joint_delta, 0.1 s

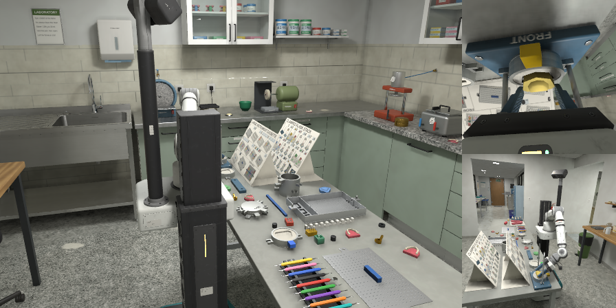R joints 10 66 72 -68 55 -50, 715 -289 70, 3 -78 -63, 100 0 5, 64. Torso joints 558. Base. Camera -1271 205 713, 92 -26 -30, -27 -96 0

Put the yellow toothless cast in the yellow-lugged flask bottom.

R498503501499500504490 B500500500
